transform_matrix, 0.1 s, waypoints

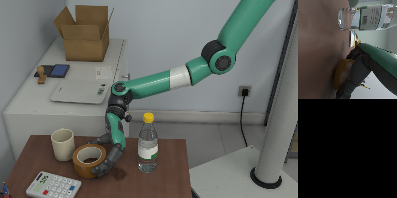R 761 -9 31, 81 10 -57, -9 99 6, 104, tips 24 -27 144, 32 98 158, 4 97 160. Camera 982 764 785, -40 -74 -54, -88 47 2
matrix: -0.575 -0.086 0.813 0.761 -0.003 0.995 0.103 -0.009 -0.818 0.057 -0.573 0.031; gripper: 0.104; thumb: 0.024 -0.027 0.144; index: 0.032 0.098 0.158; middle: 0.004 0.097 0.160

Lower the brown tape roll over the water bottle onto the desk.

matrix: -0.574 -0.086 0.814 0.761 -0.005 0.995 0.102 -0.009 -0.819 0.055 -0.572 0.043; gripper: 0.089; thumb: 0.022 -0.026 0.145; index: 0.032 0.087 0.158; middle: 0.005 0.087 0.158
